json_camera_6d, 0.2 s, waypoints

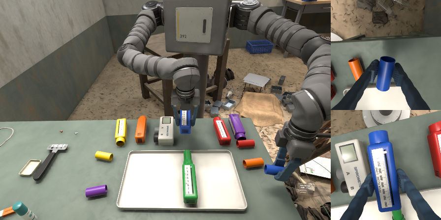R 83 48 777, 7 68 73, 99 1 -11, 43. L 353 188 575, 5 80 60, -26 59 -76, 27. Camera 609, -6 -80 -60
{"right": {"position": [0.083, 0.048, 0.777], "rotation": [0.079, -0.738, 0.670, 0.994, 0.009, -0.108], "gripper": 0.043}, "left": {"position": [0.353, 0.188, 0.575], "rotation": [0.963, 0.117, -0.242, -0.264, 0.589, -0.764], "gripper": 0.027}}

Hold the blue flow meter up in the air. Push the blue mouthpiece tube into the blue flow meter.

{"right": {"position": [0.081, 0.038, 0.741], "rotation": [0.366, -0.658, 0.658, 0.923, 0.165, -0.348], "gripper": 0.030}, "left": {"position": [0.321, 0.141, 0.574], "rotation": [0.970, 0.078, -0.228, -0.229, 0.600, -0.766], "gripper": 0.015}}
